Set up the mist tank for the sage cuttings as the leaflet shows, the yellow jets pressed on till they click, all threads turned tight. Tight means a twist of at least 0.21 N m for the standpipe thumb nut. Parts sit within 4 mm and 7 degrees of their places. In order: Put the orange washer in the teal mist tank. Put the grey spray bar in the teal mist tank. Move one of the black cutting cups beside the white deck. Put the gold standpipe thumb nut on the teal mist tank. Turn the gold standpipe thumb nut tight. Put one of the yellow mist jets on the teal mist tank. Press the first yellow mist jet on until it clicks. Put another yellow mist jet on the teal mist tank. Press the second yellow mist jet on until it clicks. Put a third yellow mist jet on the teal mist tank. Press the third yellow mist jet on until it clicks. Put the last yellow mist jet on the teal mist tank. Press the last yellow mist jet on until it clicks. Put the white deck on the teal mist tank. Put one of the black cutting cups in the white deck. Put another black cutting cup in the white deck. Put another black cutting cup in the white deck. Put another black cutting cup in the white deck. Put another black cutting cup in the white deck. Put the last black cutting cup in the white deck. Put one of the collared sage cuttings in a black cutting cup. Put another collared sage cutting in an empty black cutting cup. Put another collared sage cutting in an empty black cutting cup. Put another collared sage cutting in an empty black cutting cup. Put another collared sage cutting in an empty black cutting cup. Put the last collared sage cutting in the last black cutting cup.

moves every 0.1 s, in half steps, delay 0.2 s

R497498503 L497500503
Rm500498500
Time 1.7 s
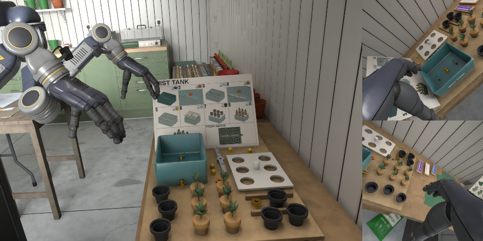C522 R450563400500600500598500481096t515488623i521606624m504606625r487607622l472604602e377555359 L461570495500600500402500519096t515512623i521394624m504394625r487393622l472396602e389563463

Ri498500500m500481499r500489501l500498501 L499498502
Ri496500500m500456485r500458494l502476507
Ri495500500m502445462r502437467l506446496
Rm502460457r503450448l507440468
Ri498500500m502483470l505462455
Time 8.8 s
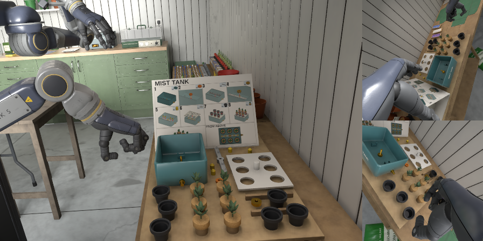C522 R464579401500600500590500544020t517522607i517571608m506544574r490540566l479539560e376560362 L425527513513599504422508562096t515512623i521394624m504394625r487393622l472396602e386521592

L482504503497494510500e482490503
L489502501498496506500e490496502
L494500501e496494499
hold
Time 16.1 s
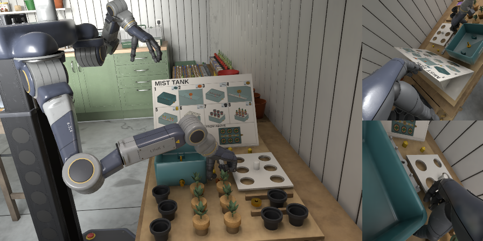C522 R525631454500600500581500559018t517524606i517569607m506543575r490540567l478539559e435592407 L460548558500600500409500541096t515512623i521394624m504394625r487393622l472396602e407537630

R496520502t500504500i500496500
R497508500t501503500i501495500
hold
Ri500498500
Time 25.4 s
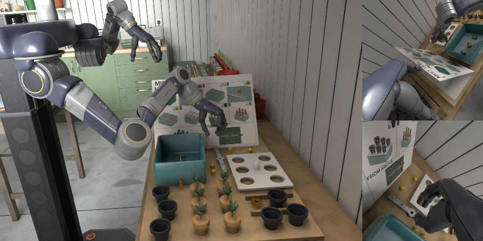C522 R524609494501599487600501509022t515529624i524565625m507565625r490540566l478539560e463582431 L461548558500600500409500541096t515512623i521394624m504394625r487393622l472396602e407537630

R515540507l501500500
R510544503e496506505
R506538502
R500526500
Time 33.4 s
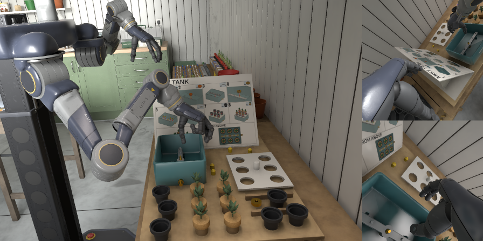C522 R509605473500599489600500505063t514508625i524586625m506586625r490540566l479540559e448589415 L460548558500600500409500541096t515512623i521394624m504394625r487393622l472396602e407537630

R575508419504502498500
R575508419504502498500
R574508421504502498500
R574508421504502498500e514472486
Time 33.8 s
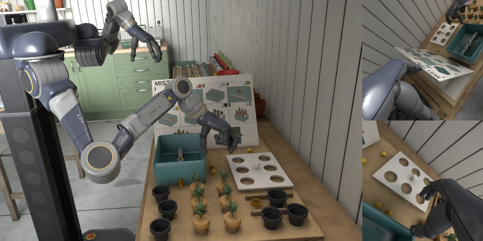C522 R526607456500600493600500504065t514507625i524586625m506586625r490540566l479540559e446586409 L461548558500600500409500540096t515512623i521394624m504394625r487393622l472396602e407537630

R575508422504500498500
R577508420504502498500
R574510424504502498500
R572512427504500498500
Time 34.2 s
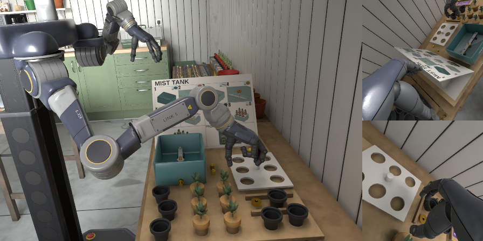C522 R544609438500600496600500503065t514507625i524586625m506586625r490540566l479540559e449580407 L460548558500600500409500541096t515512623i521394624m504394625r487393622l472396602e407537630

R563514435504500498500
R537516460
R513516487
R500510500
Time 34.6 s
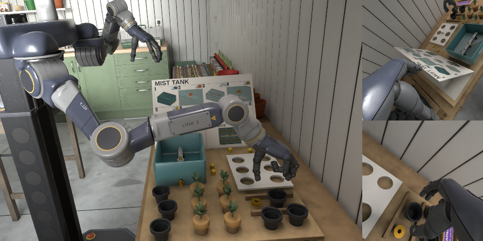C522 R559612422500600500600500502065t514507625i524586625m506586625r490540566l479540559e457573409 L461548558500600500409500541096t515512623i521394624m504394625r487393622l472396602e407537630

hold
R499500502
hold
hold
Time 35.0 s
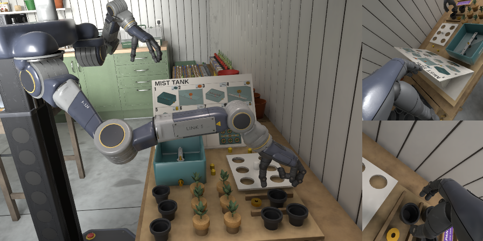C522 R561615420501600500600499502065t514507625i524586625m506586625r490540566l479540559e458573410 L460548558500600500409500541096t515512623i521394624m504394625r487393622l472396602e407537630

hold
hold
R496498502
hold
hold
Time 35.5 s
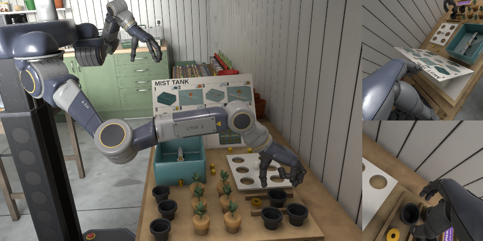C522 R562615420501600500600499502065t514507625i524586625m506586625r490540566l479540559e458573410 L460548558500600500409500541096t515512623i521394624m504394625r487393622l472396602e407537630

hold
R497514500500502503500
R497530500
R497540500
R498540499t501504500i500496500m500496500
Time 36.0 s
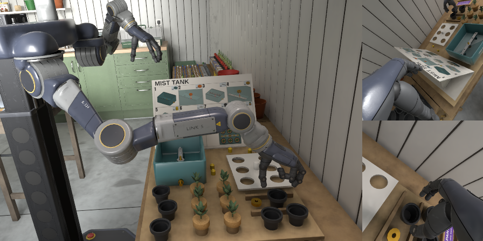C522 R561616420500600500600500501065t514507625i524586625m506586625r490540566l479540559e458573410 L460548558500600500409500541096t515512623i521394624m504394625r487393622l472396602e407537630

R498528499t501511500i500488500m500488500
R497516500t500511500i500488500
Rt500500499i500499500m501500500
Rt500504500i500499500m501500500r500500499
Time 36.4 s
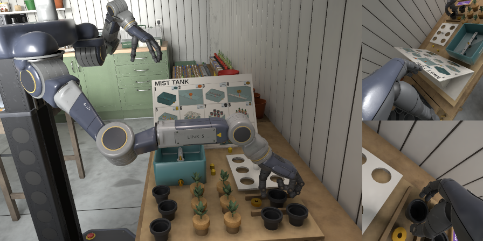C522 R561624420499600500600501501056t515511625i524582625m506582625r490540566l479540559e458576412 L461548558500600500409500541096t515512623i521394624m504394625r487393622l472396602e407537630

Rt501509499i499497499m500498499r500500497l500500497
Rt501512499i499494499m500494499
Rr500500497
Rt500511498i500493499m500494499r500500497l501500498
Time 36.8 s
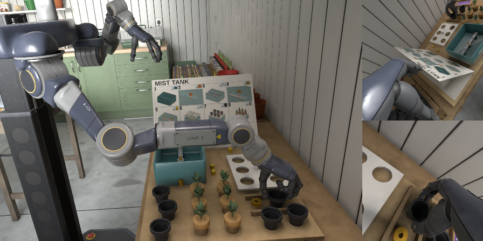C522 R561625421500600500600500501049t515515625i524578625m507578625r490540565l479540558e457576412 L460548558500600500409500541096t515512623i521394624m504394625r487393622l472396602e407537630

Rr500500497l501501498
Rr500500497l500501498
R497494500t501511499r500500497l500500498
R496476502l500500498e502490491
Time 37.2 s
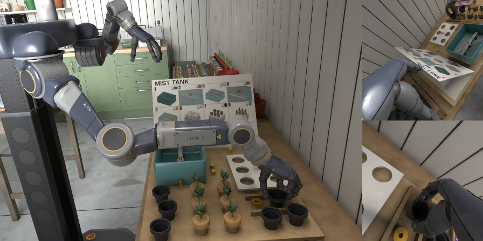C522 R561625421500600500600500501047t515516624i524577625m507577625r490540561l479540555e457576412 L461548558500600500409500541096t515512623i521394624m504394625r487393622l472396602e407537630

R491456505500498500500i499494500r500501498l500501498e500486484
R477442520500492500500e491492480
R460438537500484500500
R443452552500474500500r499501499l500501499
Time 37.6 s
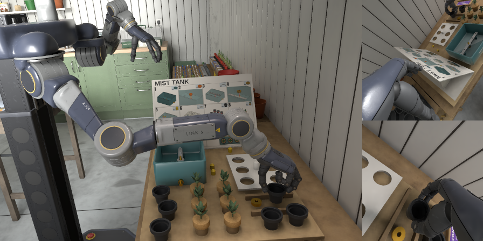C522 R560619422500600500600500503047t515516624i524577625m507577625r491541558l479541552e457575410 L461548558500600500409500541096t515512623i521394624m504394625r487393622l472396602e407537630

R430470562502466501500
R424480570502464501500
R424484572502466501500r500501499
R425488571502466501500e473518492
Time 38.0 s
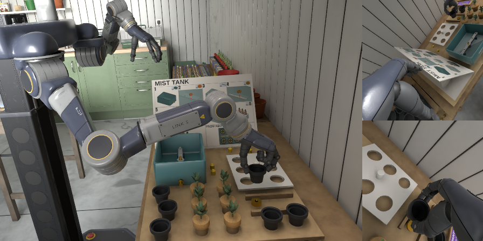C522 R547609434500600500597500523047t515516624i523577625m507577625r490542557l478542551e451578406 L460548558500600500409500541096t515512623i521394624m504394625r487393622l472396602e407537630

R427494565500466500500
R441518550499474502500
R460540537500482503500
R479536519
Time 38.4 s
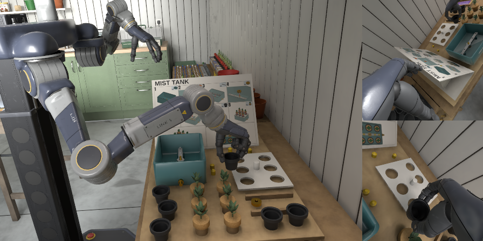C522 R532608448501600500589500546047t515516624i523577625m507577625r490542556l478542551e444583404 L460548558500600500409500541096t515512623i521394624m504394625r487393622l472396602e407537630

R492524507 L498500499
R497512500
hold
R498498499
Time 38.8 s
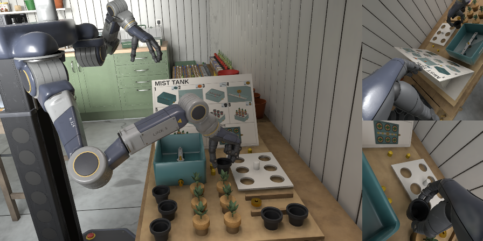C522 R528615452499600500586501551047t515516624i523577625m507577625r490542556l478542551e440588406 L461548558500600500409500541096t515512623i521394624m504394625r487393622l472396602e407537630

hold
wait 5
R498514499
R498530499501498498500
R497540497
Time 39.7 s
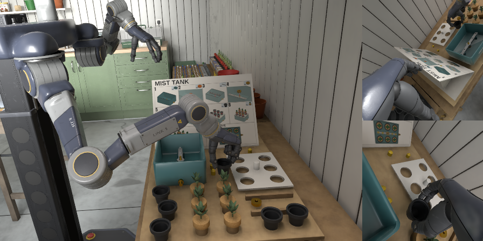C522 R528615452499600500586501551047t515516624i523577625m507577625r490542556l478542551e440588406 L460548558500600500409500541096t515512623i521394624m504394625r487393622l472396602e407537630

R497538497
R497530500498500499500
R498516499t500509499i500495499m500496499r500501500
R498508499t500503500i500498500m500499500r500501500
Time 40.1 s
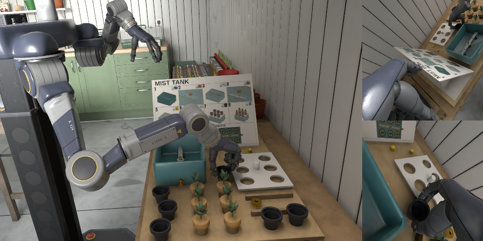C522 R528623452500600501586500552047t515516624i523577625m507577625r490542556l478542551e438591408 L461548558500600500409500541096t515512623i521394624m504394625r487393622l472396602e407537630

R498502499t500499500i500501500m500501500r500499500
Rt500498500i500502500m500502500r500499500
Rt500497500i500504500m500503500
Rt500496500i500504500m500504500
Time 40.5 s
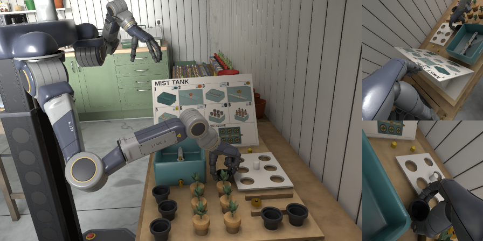C522 R528625452500600500586500552050t514514624i524578625m507578625r490542556l478542551e437592408 L460548558500600500409500541096t515512623i521394624m504394625r487393622l472396602e407537630

R498496499i500504500m500504500r500500503l501498502
R498478499r500499504l500499503e508488491
R500456497r500499507l501498505e514480486
R505434491l500499503e522470482
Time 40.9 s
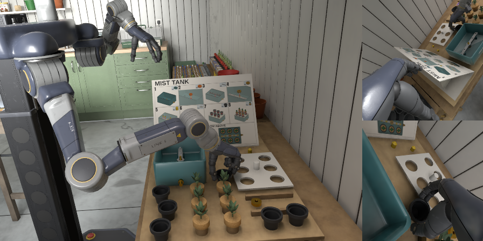C522 R528625452500600500586500552058t514510624i524583625m507583625r490542558l479541552e437592408 L461548558500600500409500541096t515512623i521394624m504394625r487393622l472396602e407537630

R511420480500502500500t501505500i500496500m500496500r500499505l500499505
R516434474500510500500i500495500m500495500l500499504
R521460468502520501500t500505500i500495500r500500502
R523480462502528501500t500504500i500495500m500495500
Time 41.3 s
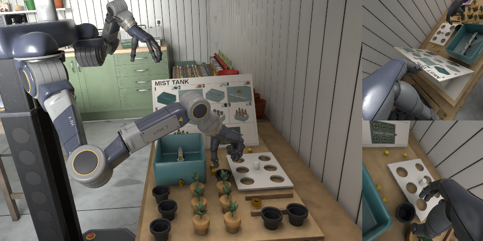C522 R530610449501600500587500550054t515512624i524581625m507581625r490540565l478539558e441586404 L460548558500600500409500541096t515512623i521394624m504394625r487393622l472396602e407537630

R527490457500532500500t500504500i500495500m500495500
R532498451498534499500t500504500
R533504447500534497500t500502500m500499500
R533510447501534498500t500507499i500496499m499497499r500500498l500500498
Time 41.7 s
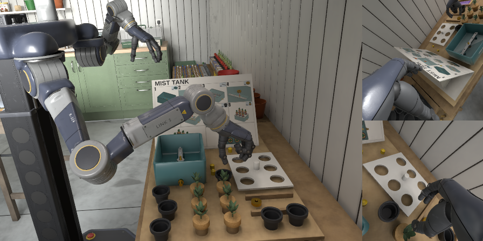C522 R536606440500600500595500530043t515517624i524575625m507575625r490540566l479539560e444583403 L460548558500600500409500541096t515512623i521394624m504394625r487393622l472396602e407537630

R533516447500534500500t500501500i500499500m500499500r499500500l501500500e512490502
R529522454498534499500i500501500r500500501e510492503
R524530463498530499500m500501501r500500501l500500501
R517548473500518500500i500501500
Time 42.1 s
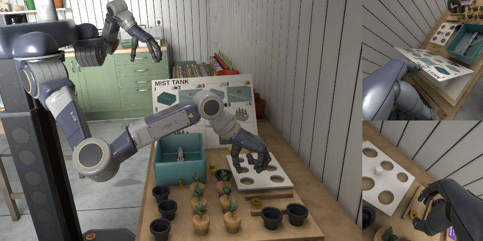C522 R544609428500600500600500504037t515521624i524572625m506573625r490540565l479539559e446581404 L461548558500600500409500541096t515512623i521394624m504394625r487393622l472396602e407537630

R512558479
R506546489
R501524496
R498508499
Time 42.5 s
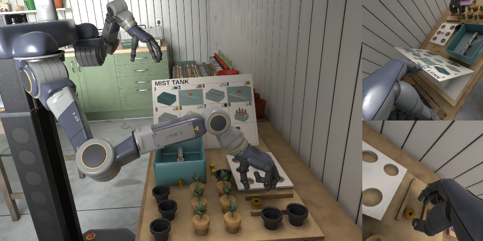C522 R548620423500600501600500493039t515520624i524574625m506574625r490540566l479539560e446583406 L461548558500600500409500541096t515512623i521394624m504394625r487393622l472396602e407537630

R497500500
hold
hold
R497512500
R497528500
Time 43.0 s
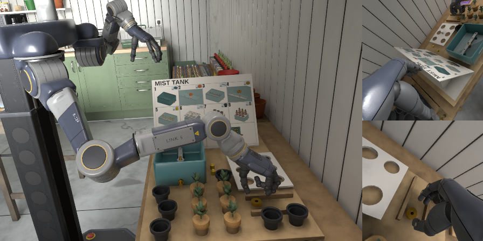C522 R548622423500600500600500493039t515520624i524574625m506574625r490540566l478539560e446584407 L460548558500600500409500541096t515512623i521394624m504394625r487393622l472396602e407537630

R497538500
R497540500t500504500i500496500m500496500
R497530500t500512500i500488500m500488500
R497516500t500512500i500488500m500488500
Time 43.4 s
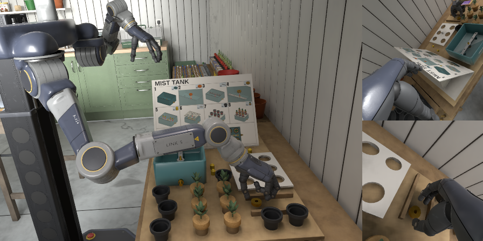C522 R548628423500600500600500493039t515520624i524574625m506574625r490540566l478539560e445586408 L460548558500600500409500541096t515512623i521394624m504394625r487393622l472396602e407537630

Rt500502500i500499500m500499500
Rt501505498i499500499m500500498r500500499l500500499
Rt502512496i499497498m500497497r500500497l501500497
Rt502515495i499493498m500494497
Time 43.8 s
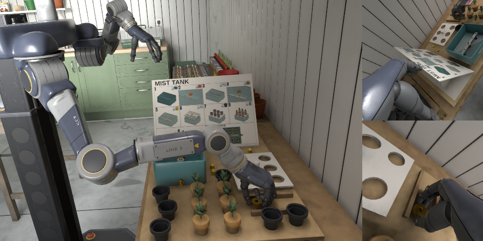C522 R547632423500600500600500493024t515527625i524566626m506565626r490540566l478539560e444587409 L460548558500600500409500541096t515512623i521394624m504394625r487393622l472396602e407537630

Rt501513496r500500497l501501497
Rt501514496i499491498m500492498r500500497l501501497
R498494499r500500497
R498476499r500500497l500500498e505488491
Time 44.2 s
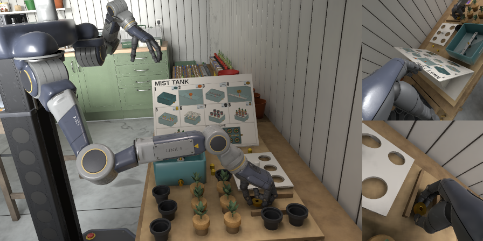C522 R547632423500600500600500493022t515530623i524567625m506566624r490540563l479539557e444587409 L461548558500600500409500541096t515512623i521394624m504394625r487393622l472396602e407537630

R499452502r500500497l500500498e508482486
R493426505e510478485
R487408510r500501498l500501498e511474483
R477416522500492500500
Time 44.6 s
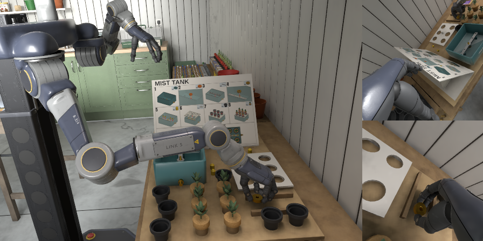C522 R547627423500600500600500493022t515529624i524566625m507565625r490540559l479540554e445585407 L461548558500600500409500541096t515512623i521394624m504394625r487393622l472396602e407537630

R465436534499482502500
R455458543499474502500r499501499l500501499
R449474551500468500500
R442488559500464500500
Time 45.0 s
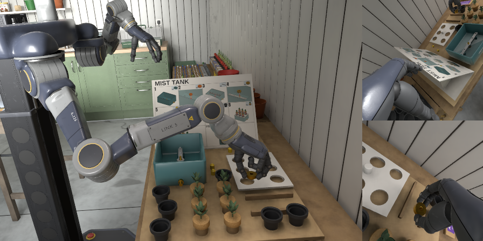C522 R543610428500600500600500500022t515529624i524566625m507565625r491541557l479541552e445582404 L460548558500600500409500541096t515512623i521394624m504394625r487393622l472396602e407537630

R439494564502464501500r500502499
R436496564502464501500e478514495
R435496565500464500500e480512497
R435496565500464500500e483512502
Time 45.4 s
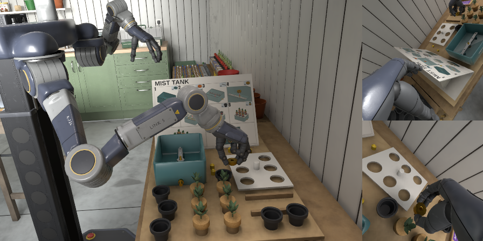C522 R531606440500600500597500525022t515529624i524566625m507565625r490542556l478542551e440585403 L460548558500600500409500541096t515512623i521394624m504394625r487393622l472396602e407537630

R435496565502464501500e486512504
R435496565502464501500e491510505
R436498567502464501500e495510506
R436498567499466502500e499508507
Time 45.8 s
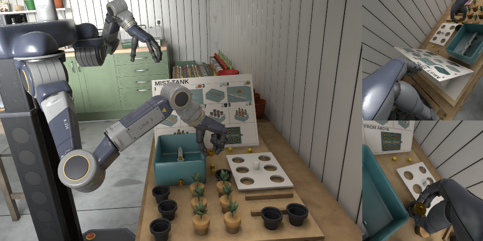C522 R516606455501600500586500551022t515529624i524566625m507565625r490543556l478542551e436588403 L460548558500600500409500541096t515512623i521394624m504394625r487393622l472396602e407537630

R436498564499466502500e501506508
R441506558502464501500e498508509
R451520548502466501500
R463542537500478500500
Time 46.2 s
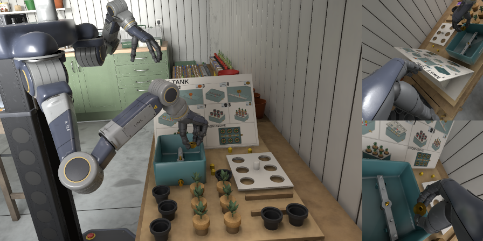C522 R502605470500600499569500572022t515529624i524566625m507565625r490543556l478542551e435590405 L461548558500600500409500541096t515512623i521394624m504394625r487393622l472396602e407537630

R474556526
R486544512502498501500
R493526502
R498510499
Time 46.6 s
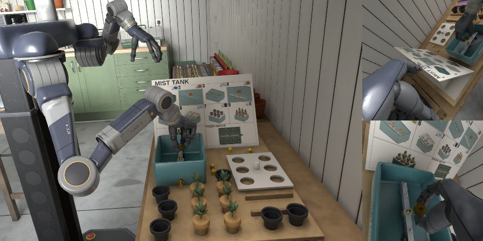C522 R494614478500600499556500583022t515529624i524566625m507565625r490543556l478542551e431595408 L461548558500600500409500541096t515512623i521394624m504394625r487393622l472396602e407537630

hold
hold
hold
R496502499500500497500
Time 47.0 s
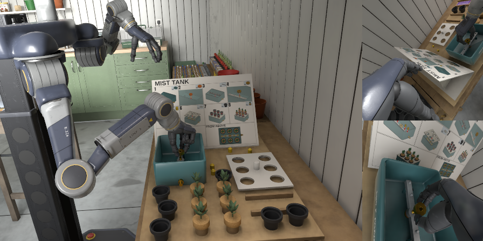C522 R494617479500600500556500583022t515529624i524566625m507565625r490543556l478542551e428597409 L461548558500600500409500541096t515512623i521394624m504394625r487393622l472396602e407537630

R496508499
R498512499
R498514499
R498514499
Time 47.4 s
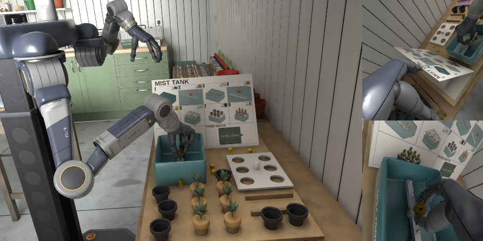C522 R493619479501600500556500583022t515529624i524566625m507565625r490543556l478542551e427598409 L460548558500600500409500541096t515512623i521394624m504394625r487393622l472396602e407537630

R498512499
R498506499
hold
hold
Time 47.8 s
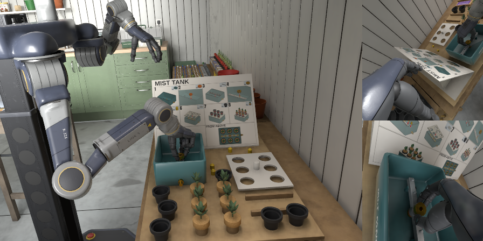C522 R493621479501600500556500583022t515529624i524566625m507565625r490543556l478542551e425599410 L460548558500600500409500541096t515512623i521394624m504394625r487393622l472396602e407537630

R498502499500522500500t503514497m499494498
R498502499500546500500e477520520
R498502499500556500500t503513497m499495498
R498502499500560500500
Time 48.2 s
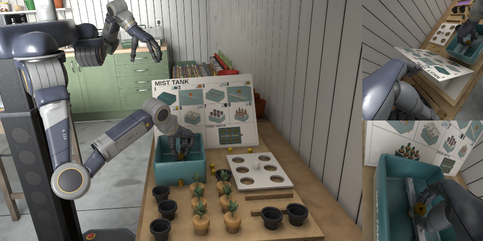C522 R493621479501600500565499576022t515529624i524566625m506565625r490543556l478542551e424600411 L460548558500600500409500541096t515512623i521394624m504394625r487393622l472396602e407537630

R498502499500570500500i499493498
R498502499500578500500t502512497m500496499
R498502499500586500500
R500502497500592500500e531508545
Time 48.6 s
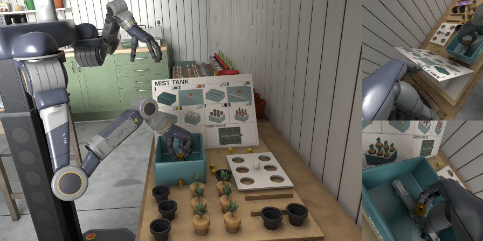C522 R493621479501600500593499537021t515529624i524566625m505564624r490543556l478542551e419606420 L460548558500600500409500541096t515512623i521394624m504394625r487393622l472396602e407537630

R500502497500594500500
R501502498500580500500t501509498i499495499m500497499
R501502498498510499500t500503500i500498500m500499500
R500502497498436499500t501500500i500501500m500501500e453506472
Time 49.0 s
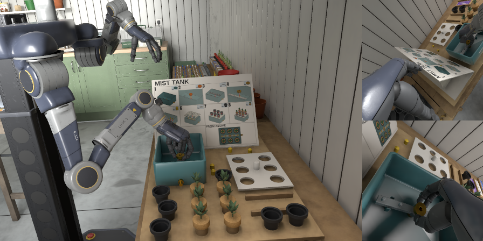C522 R493622479500600500596500472021t515529624i524566625m506564625r490543556l478542551e424608430 L460548558500600500409500540096t515512623i521394624m504394625r487393622l472396602e407537630

R498502496500402500500t501499500i500503500m500503500
R498502499500396500500t500498499i500504500m500504500e466490447
R498498499501402498500t499497499i500504500m500505500
R500498497501412498500i500502500
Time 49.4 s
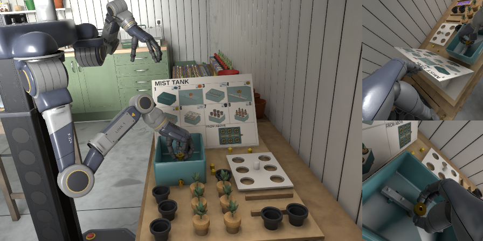C522 R493622479500600500599500517026t516526625i524568625m505566625r490543556l478542551e420609427 L460548558500600500409500541096t515512623i521394624m504394625r487393622l472396602e407537630

R498498499500424500500t500498500r500499501l500499501
R498498499500434500500m500501500r500500503l501498503
R498498499503438500500i500501500m501501500r500499504l500498505
R498498499502438501500r500497504
